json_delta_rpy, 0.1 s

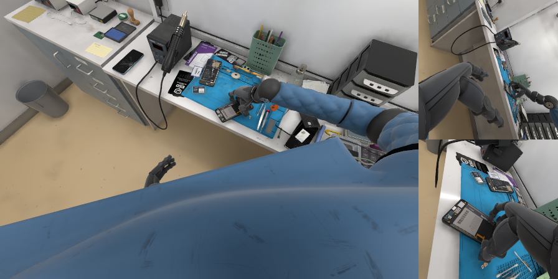R 476 -250 762, -6 -1 -100, 98 18 -6, 29, tips 18 15 108, 27 79 109, 6 44 75, -13 40 67. L 266 69 787, 24 -97 8, -91 -19 37, 96, tips 17 13 122, 29 -106 124, 6 -107 125, -18 -107 121. Head -15 66. Camera 104 -16 1370, 39 -11 -91, -26 -97 0

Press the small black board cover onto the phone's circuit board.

{}
